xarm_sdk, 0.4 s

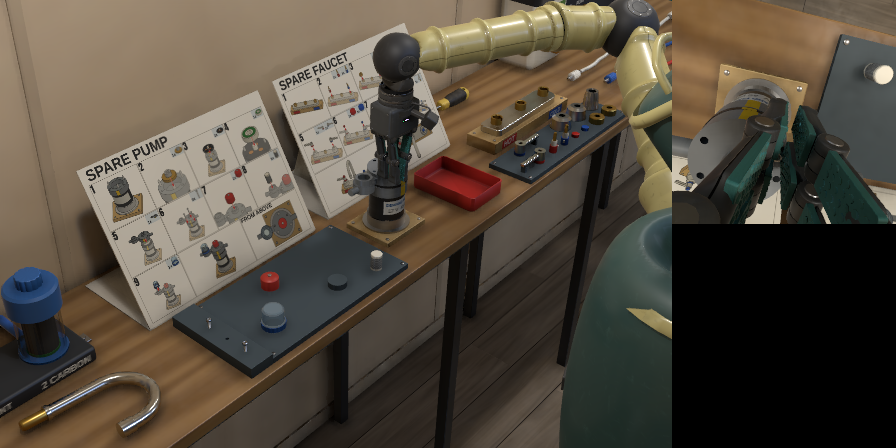R 632 -287 1017, 0 0 -100, 32 95 0, 7. Camera 28 1120 1910, 38 -74 -55, -89 -46 0
arm.set_servo_cartesian([632.2, -287.3, 1017.3, 179.8, 0.2, 161.2])
arm.set_gripper_position(56)

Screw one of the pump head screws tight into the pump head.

arm.set_servo_cartesian([637.0, -280.2, 1016.0, 179.8, 0.2, 135.4])
arm.set_gripper_position(4)
